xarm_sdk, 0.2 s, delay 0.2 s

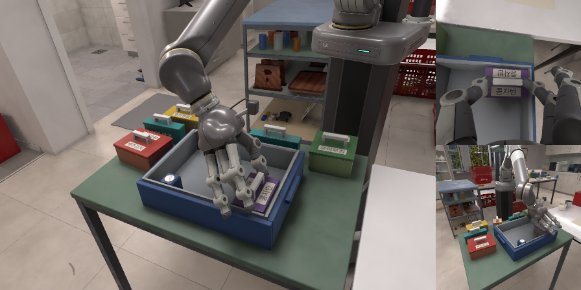R 719 122 859, -10 57 -81, 95 31 10, 59, tips 0 -43 176, 30 95 176, 0 39 178, -30 95 176. Camera 1091 445 1287, -55 -62 -56, -71 70 -9
arm.set_servo_cartesian([718.5, 121.8, 858.9, 173.0, -35.1, 112.1])
arm.set_gripper_position(329)
arm.move_thumb(0.0, -43.3, 175.6)
arm.move_index(30.3, 94.9, 176.2)
arm.move_middle(0.0, 39.0, 178.0)
arm.move_ring(-30.3, 94.9, 176.2)

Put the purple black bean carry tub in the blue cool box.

arm.set_servo_cartesian([716.4, 113.2, 880.7, 173.0, -35.1, 110.1])
arm.set_gripper_position(366)
arm.move_thumb(0.0, -47.3, 175.9)
arm.move_index(30.3, 95.0, 176.1)
arm.move_middle(0.0, 42.9, 178.6)
arm.move_ring(-30.3, 95.0, 176.1)
